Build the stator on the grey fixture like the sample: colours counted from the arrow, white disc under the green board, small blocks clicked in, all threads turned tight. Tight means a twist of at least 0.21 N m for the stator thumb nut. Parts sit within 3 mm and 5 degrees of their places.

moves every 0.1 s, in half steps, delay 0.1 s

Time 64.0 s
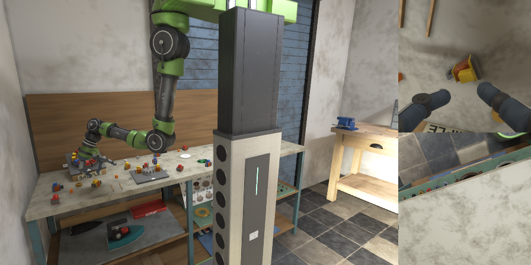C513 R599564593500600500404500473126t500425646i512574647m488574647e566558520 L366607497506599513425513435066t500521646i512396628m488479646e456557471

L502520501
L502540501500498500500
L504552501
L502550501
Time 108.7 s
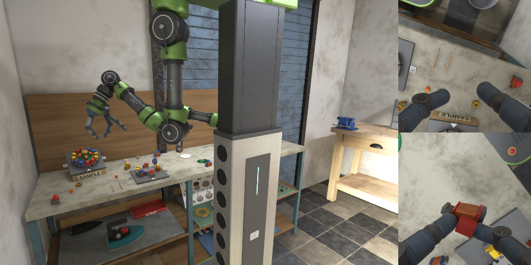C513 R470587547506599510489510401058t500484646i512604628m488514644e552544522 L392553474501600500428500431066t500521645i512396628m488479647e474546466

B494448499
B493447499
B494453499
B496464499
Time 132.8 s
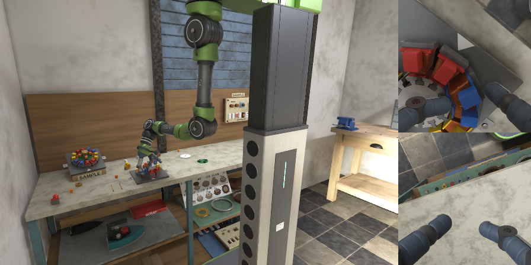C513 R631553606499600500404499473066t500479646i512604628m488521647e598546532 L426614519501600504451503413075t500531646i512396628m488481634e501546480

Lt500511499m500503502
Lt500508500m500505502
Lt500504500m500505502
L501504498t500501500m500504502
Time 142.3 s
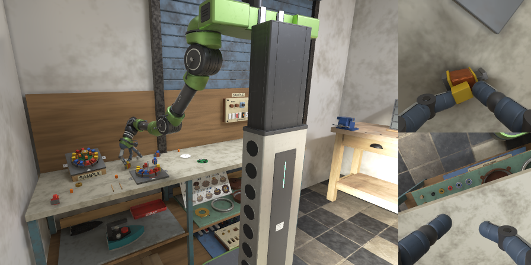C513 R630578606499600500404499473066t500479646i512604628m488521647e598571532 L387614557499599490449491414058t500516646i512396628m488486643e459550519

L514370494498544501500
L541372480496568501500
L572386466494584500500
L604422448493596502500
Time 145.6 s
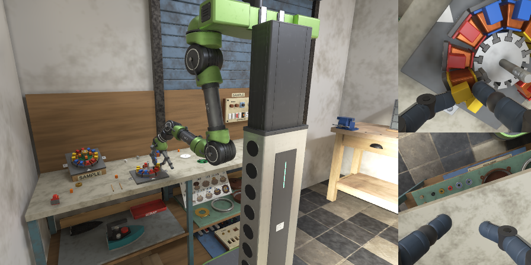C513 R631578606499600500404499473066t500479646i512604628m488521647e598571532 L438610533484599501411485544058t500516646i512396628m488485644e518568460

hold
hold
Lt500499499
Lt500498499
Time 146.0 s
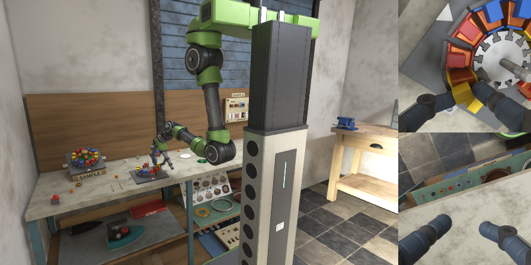C513 R631578606499600500404499473066t500479646i512604628m488521647e598571532 L438610534484599501412485544058t500516646i512396628m488486643e518568460

L502504494504498501500
L500508492512496501500t500493498
L500512492514496502500t500490497
L500514492512496501500t500487496
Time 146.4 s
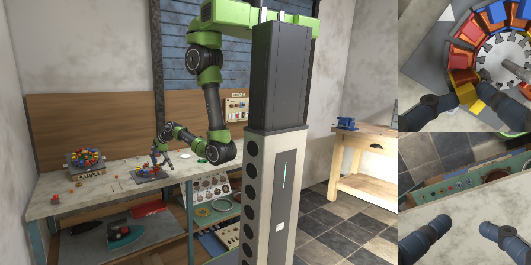C513 R631578606499600500404499473066t500479646i512604628m488521647e598571532 L438611533483599503411484543060t500519646i512396628m488489642e519567459

L499514496
L499518496
L499516496t500496499
L499512496t500494498
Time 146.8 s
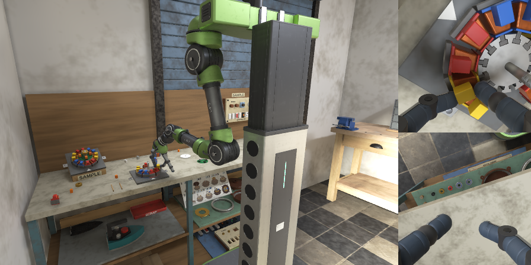C513 R631578606499600500404499473066t500479646i512604628m488521647e598571532 L438613533483598508411481541059t500518646i512396628m488487643e521566457

Lt500492497
Lt500490496
Lt500488496
Lt500486495
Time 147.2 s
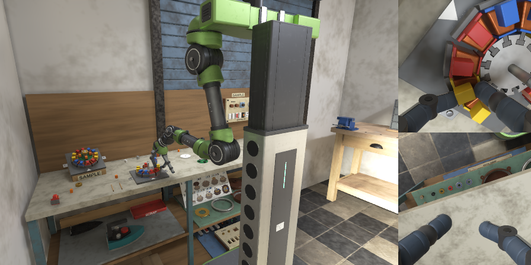C513 R631578606499600500404499473066t500479646i512604628m488521647e598571532 L438614533482598508411481541059t500518646i512396628m488488643e521566457

Lt500505500m500494499
Lt500508500m500495499
Lt500509500m500495499
Lt500511500m500494499
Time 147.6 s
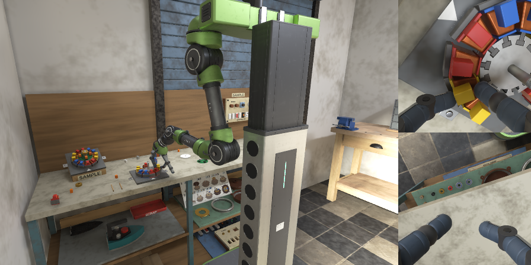C513 R631578606499600500404499473066t500479646i512604628m488521647e598571532 L438614533482598508411481541062t500520646i512396628m488485642e521566457

Lt500503500m500494501
Lt500497500m500497503
Lt500493500m500501502
Lm500502502
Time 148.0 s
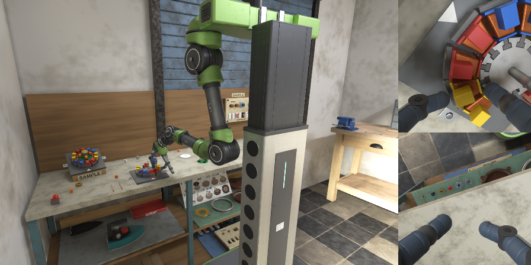C513 R630578606499600500404499473066t500479646i512604628m488521647e598571532 L438615532483598508411481540073t500527646i512396628m488478643e521566457

Lm500501502
Lt500498500
Lt500498500m500499502
Lt500497499
Lt500497499
Lt500497498
Lt500498499
L500480500t500499500
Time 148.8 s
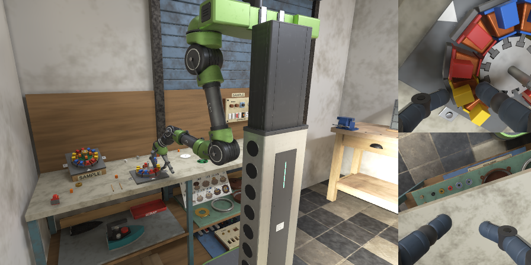C513 R631578606499600500404499473066t500479646i512604628m488521647e598571532 L438615533483598508411481541064t500519645i512396628m488479647e521566457

L500446500500498500500t500502501
L496414522502492499500t500503501
L491400556504484499500t500502501
L481414597507474498500
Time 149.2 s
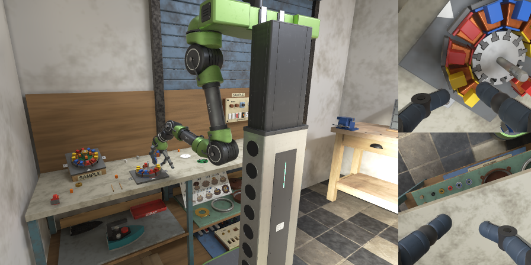C513 R631578606499600500404499473066t500479646i512604628m488521647e598571532 L438606534483598508410481538066t500520645i512396628m488479647e520567458

L474444630507466498500
L470472652509460498500
L470488660511456499500
L471492664513454499500
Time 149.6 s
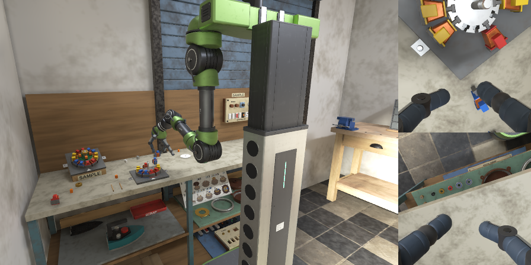C513 R630578606499600500404499473066t500479646i512604628m488521647e598571532 L433597555482598508404481520066t500521646i512396628m488479647e505571474

L470494664513454499500
L471494662512456501500
L469496662512456501500
L470504660512460503500
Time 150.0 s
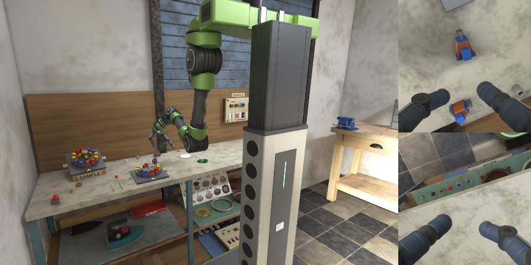C513 R630578606499600500404499473066t500479646i512604628m488521647e598571532 L428597583480597510402480493066t500521646i512396628m488479647e493568499

L471516656510464503500
L476538628508474502500
L484558585506482502500
L492562542
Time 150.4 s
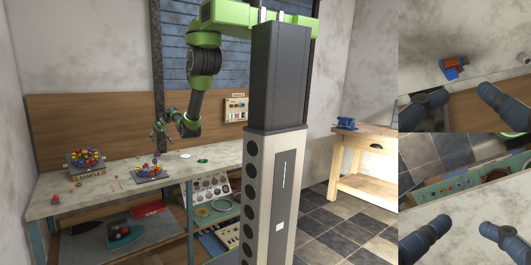C513 R630578606499600500404499473066t500479646i512604628m488521647e598571532 L424600607477597510406480473066t500521646i512396628m488479647e485558524

hold
L498520501
hold
hold
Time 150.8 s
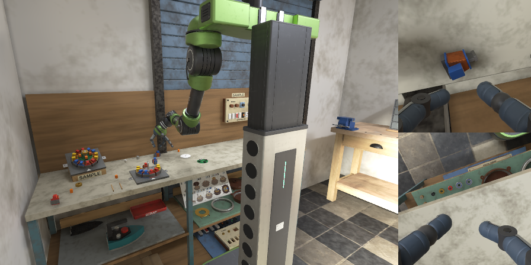C513 R631578606499600500404499473066t500479646i512604628m488521647e598571532 L423607611476597510407480470066t500521646i512396628m488479647e483554529

L501500498
L501502498
L502520499500502500500
L502540499
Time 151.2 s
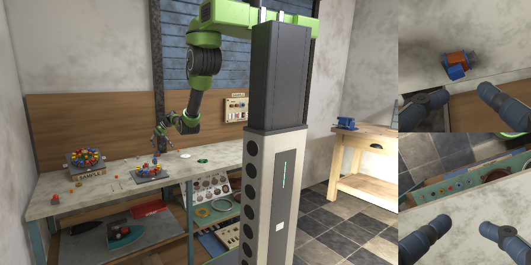C513 R631578606499600500404499473066t500479646i512604628m488521647e598571532 L423608611476597511407480471066t500521646i512396628m488479647e483554529

L502550501
L502548501500502500500
L500532500
L501516498
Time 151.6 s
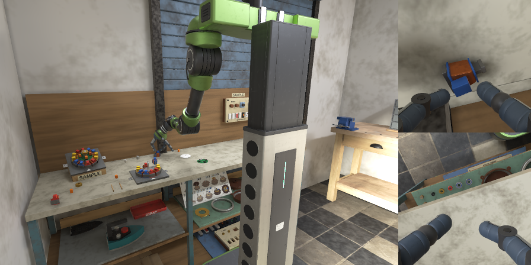C513 R631578606499600500404499473066t500479646i512604628m488521647e598571532 L423615611476597510406480472066t500521646i512396628m488479647e483554530

hold
hold
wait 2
Lt500495500m500509499
Lm500512496
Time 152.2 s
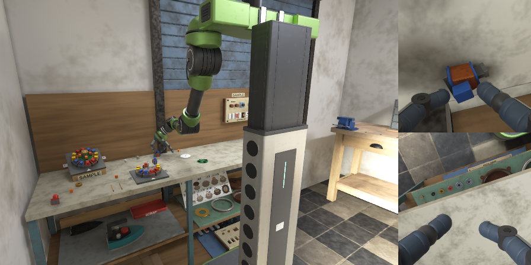C513 R631578606499600500404499473066t500479646i512604628m488521647e598571532 L423617611476597511406480472066t500521646i512396628m488479647e483553530

Lm500512496
Lm500512496
Lt500497499m500511495
Lt500496498m500511495
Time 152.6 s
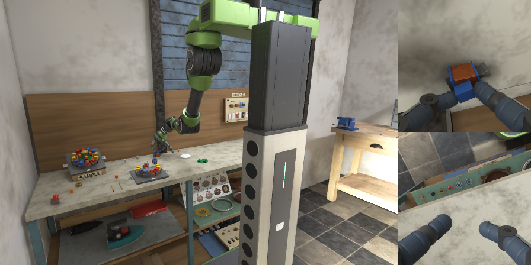C513 R631578606499600500404499473066t500479646i512604628m488521647e598571532 L423617611476597511406480472058t500517646i512396628m488488644e483553530

Lt500494498m500511495
Lt500491497m500511495
Lt500489496
Lt500487496
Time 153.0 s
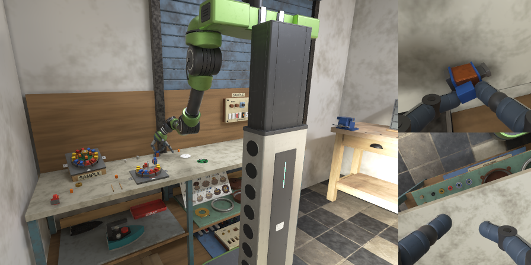C513 R631578606499600500404499473066t500479646i512604628m488521647e598571532 L423617611476597511406480472058t500518646i512396628m488490643e483553530

hold
hold
L501464498t500499500
L501428496
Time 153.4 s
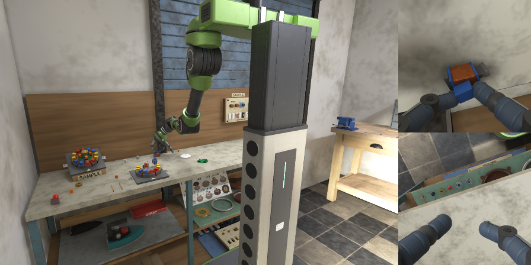C513 R631578606499600500404499473066t500479646i512604628m488521647e598571532 L423617611476597511406480472056t500516646i512396628m488488644e483553530

L501388488499496502500t500500499
L506368473499492502500t500496498
L510380436497488503500t500492496
L516406399497486503500t500488495
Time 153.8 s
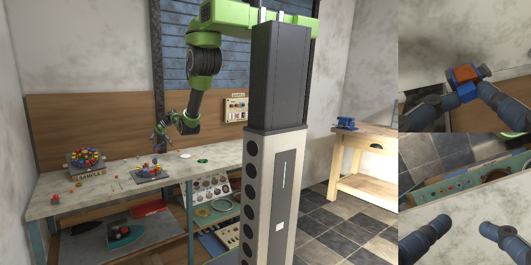C513 R631578606499600500404499473066t500479646i512604628m488521647e598571532 L423602610475596510407479470059t500520646i512396628m488492643e484555528

L521444365495484505500
L522472346495482505500
L525490339493482504500t500497500
L525498337493482504500t500496501
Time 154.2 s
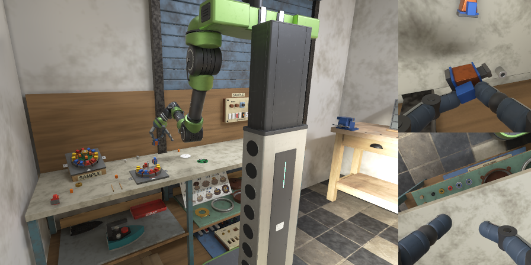C513 R631578606499600500404499473066t500479646i512604628m488521647e598571532 L426590591472596506410476463057t500518645i512396628m488490643e488562516

L525502337493482504500t500494501
L523506336495482503500t500492500
L523522344495484503500t500489498
L521542360495488503500t500486495
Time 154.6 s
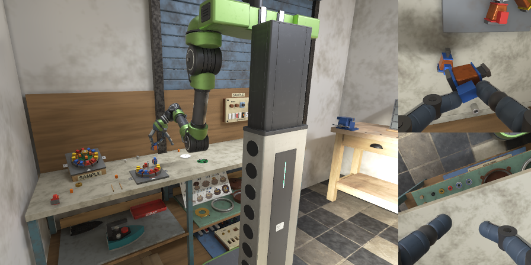C513 R631578606499600500404499473066t500479646i512604628m488521647e598571532 L430590565470595501415473455058t500519648i512396628m488491643e494569497

L514562398
L509572440498496501500
L503556474
hold
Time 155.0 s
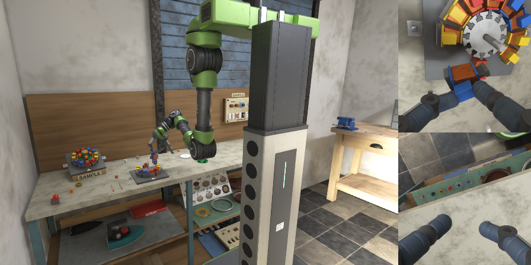C513 R631578606499600500404499473066t500479646i512604628m488521647e598571532 L433598546469595498417472451056t500516647i512396628m488489644e501571481

hold
hold
L501500496
hold
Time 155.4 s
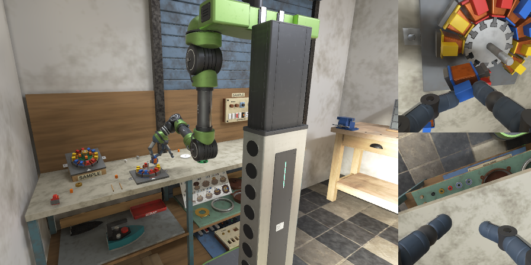C513 R630578606499600500404499473066t500479646i512604628m488521647e598571532 L433602546469595497418471451056t500516647i512396628m488489644e502571479

hold
L500500500502496494500
L499500502503492490500
L499500502506488487500
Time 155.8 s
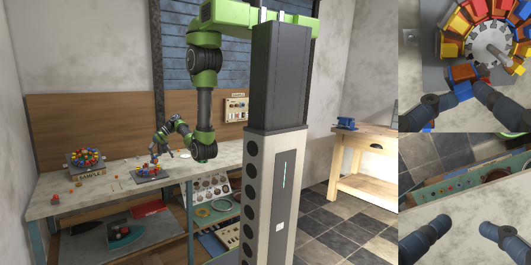C513 R631578606499600500404499473066t500479646i512604628m488521647e598571532 L433603545469595497418472451056t500516647i512396628m488489644e502571480

L499502502506488487500
L499506502505490491500
L500512500
L501518498
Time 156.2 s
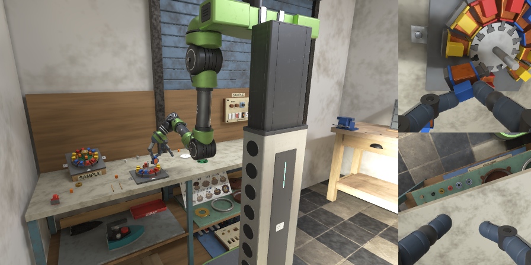C513 R630578606499600500404499473066t500479646i512604628m488521647e598571532 L433603546476597498419479445056t500516647i512396628m488489644e500571482

L501520498
L501520498
L501518498
L501516498
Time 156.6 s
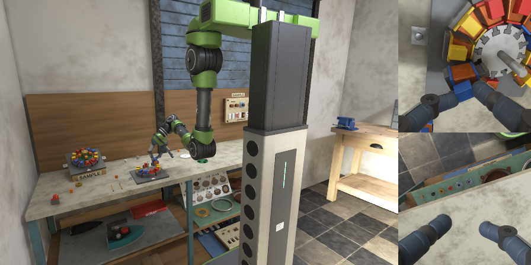C513 R631578606499600500404499473066t500479646i512604628m488521647e598571532 L433606546477597498420480444056t500516647i512396628m488489644e500571482

L501514498
L501514498
L501514498
hold
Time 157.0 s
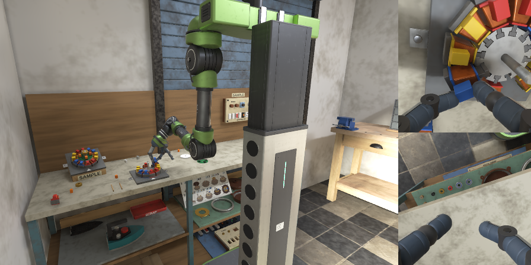C513 R630578606499600500404499473066t500479646i512604628m488521647e598571532 L433609546477597498420480444056t500516647i512396628m488489644e500571482

Lt500500498
Lt500501497
Lt500503497
Lt500498497
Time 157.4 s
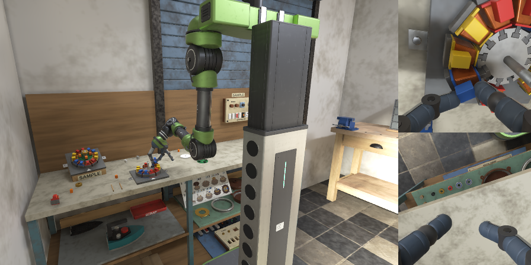C513 R630578606499600500404499473066t500479646i512604628m488521647e598571532 L433611546477597498420480444058t500519646i512396628m488491643e500571482

Lt500493497
L501500496502498507500t500488498
L503504497506496516500
L505506495505494520500
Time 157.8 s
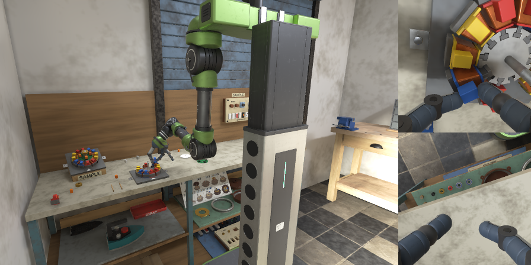C513 R631578606499600500404499473066t500479646i512604628m488521647e598571532 L433611546476597498420480444059t500520645i512396628m488492643e501571481

L505508497
L503512497m500511495
L501516498
L501516498
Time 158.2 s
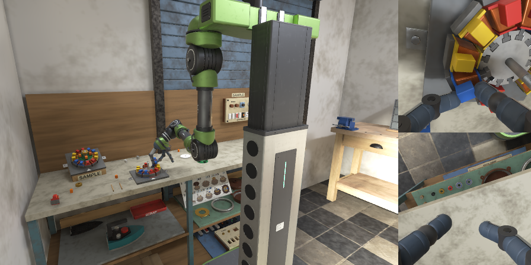C513 R631578606499600500404499473066t500479646i512604628m488521647e598571532 L433612546468595500423474441057t500518646i512396628m488490643e502571479

hold
hold
hold
Lt500504500m500495499
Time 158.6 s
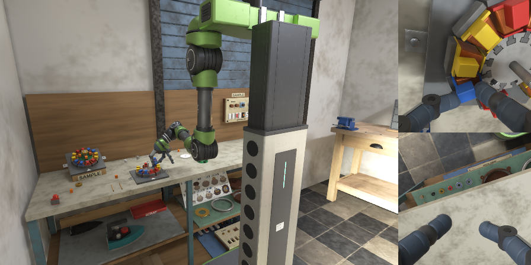C513 R631578606499600500404499473066t500479646i512604628m488521647e598571532 L433614546468595500423474441057t500518646i512396628m488490643e502571479

Lt500507500
Lt500509500m500495499
Lm500495499
Lt500499500m500491502
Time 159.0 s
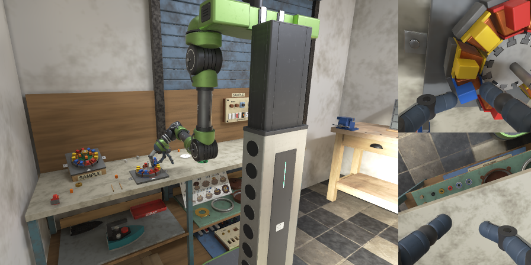C513 R630578606499600500404499473066t500479646i512604628m488521647e598571532 L433614546468595500423474441066t500525646i512396628m488486642e502571479

Lt500496500m500494503
Lt500495500m500498502
Lm500500502
Lm500500502
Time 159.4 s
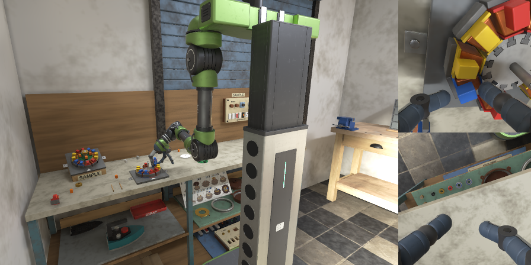C513 R631578606499600500404499473066t500479646i512604628m488521647e598571532 L433614546468595500423474441066t500521646i512396628m488480644e502571479

Lm500499502
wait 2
L499464498502498501500
L492428492502496499500
L470398473503492497500
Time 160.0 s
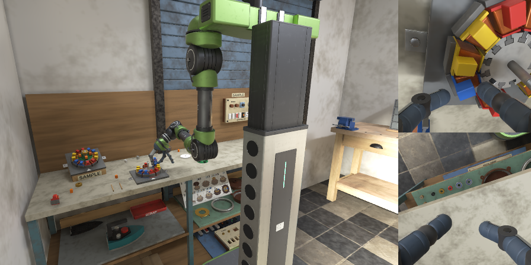C513 R630578606499600500404499473066t500479646i512604628m488521647e598571532 L433612546468595500424474441066t500521646i512396628m488479646e502571479

L442394446502486492500
L414416422503480490500
L392444403503476488500
L381466392505472489500
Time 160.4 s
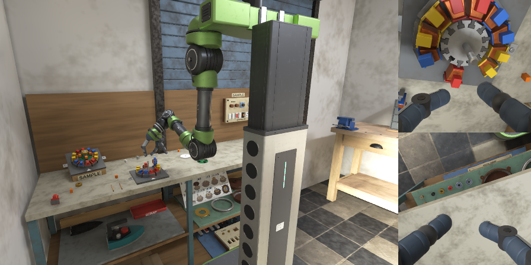C513 R631578606499600500404499473066t500479646i512604628m488521647e598571532 L424596538472596499428479434066t500521646i512396628m488479646e500571482

L376474386506468487500
L374478386508466488500
L372480385508464488500
L372480385510464488500
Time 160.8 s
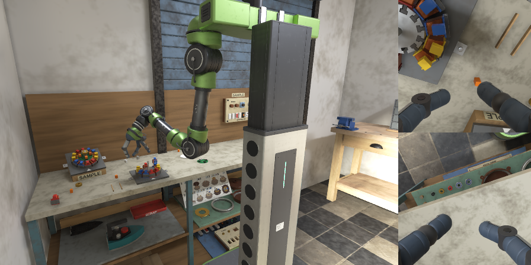C513 R630578606499600500404499473066t500479646i512604628m488521647e598571532 L403592520480598499439487422066t500521646i512396628m488479646e492570486

L373480383510464488500
L375480384511464489500
L375480384511464489500
L374478386513464489500
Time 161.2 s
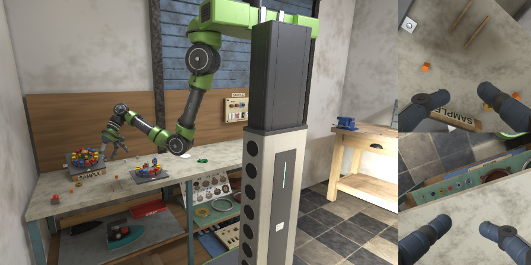C513 R630578606499600500404499473066t500479646i512604628m488521647e598571532 L383589501488599502456496411066t500521646i512396628m488479646e475566489

L374478386513466489500
L377478384513466491500
L377478384512468493500
L378478387510472494500
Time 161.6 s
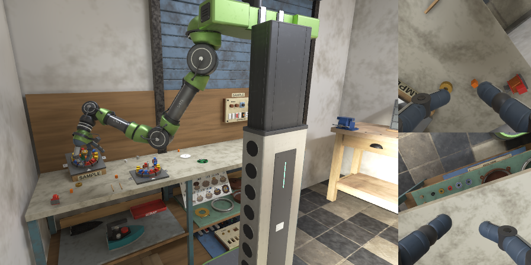C513 R630578606499600500404499473066t500479646i512604628m488521647e598571532 L362586483494600508474506404066t500521646i512396628m488479646e454557486

L383478390509476496500
L398480403507480498500
L418482421506486500500
L450488450
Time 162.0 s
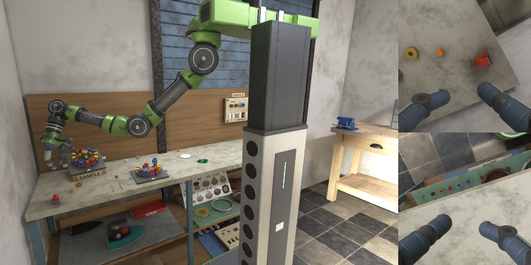C513 R630578606499600500404499473066t500479646i512604628m488521647e598571532 L343583466496599512488512401066t500521646i512396628m488479646e434542478

L475492476
L494496492499498502500
hold
hold
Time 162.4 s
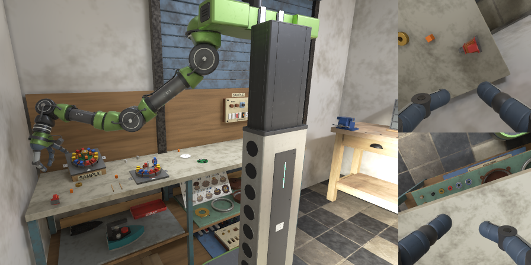C513 R630578606499600500404499473066t500479646i512604628m488521647e598571532 L338582461495599513490513401066t500521646i512396628m488479646e428535475

hold
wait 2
L504496501
hold
hold
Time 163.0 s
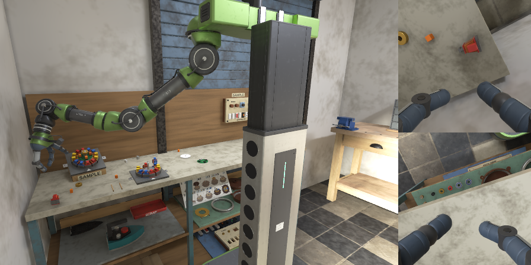C513 R630578606500600500404500473066t500479646i512604628m488521647e598571532 L338582461495599513490512401066t500521646i512396628m488479646e428535475

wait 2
R502504499 L502502499
R502516499e500514500 L504512499e500514500
R502532499e500532500 L504528499e500530500
R502550499e499546498 L504548499e500546500
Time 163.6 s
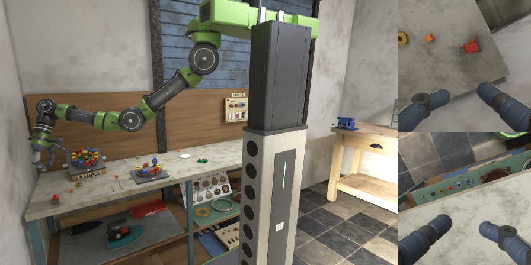C513 R630578606499600500404500473066t500479646i512604628m488521647e598571532 L338583461495599513490512401066t500521646i512396628m488479646e428535475

R502562499e500552494 L502560501e500552500
R502564499e500554494 L502562501e500554500
R504562499e499554496 L502558499e500554500
R504556499e500554500 L502552499e500552500
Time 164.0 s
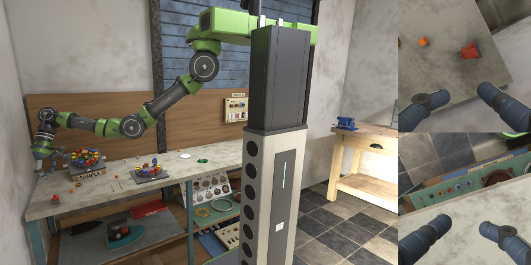C513 R630588606499600500404499473066t500479646i512604628m488521647e597579531 L338592461495599513490512401066t500521646i512396628m488479646e428544475

R504552501e499554502 L502550499e498552499
R502552501e501554502 L502550499e498552499
R502552501e501554502 L502550499e498552499
R502546499e501554504 L502542499e498552499
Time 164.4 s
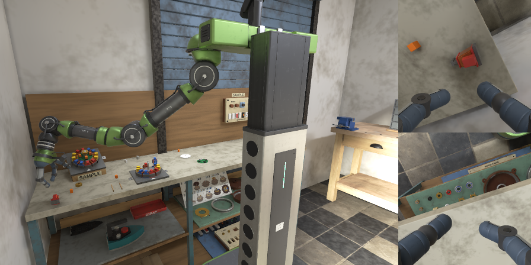C513 R630597606499600500404500473066t500479646i512604628m488521647e597588531 L338601461495599513490512401066t500521646i512396628m488479646e428552475

R502530499e502544509 L502528499e498542499
hold
hold
hold
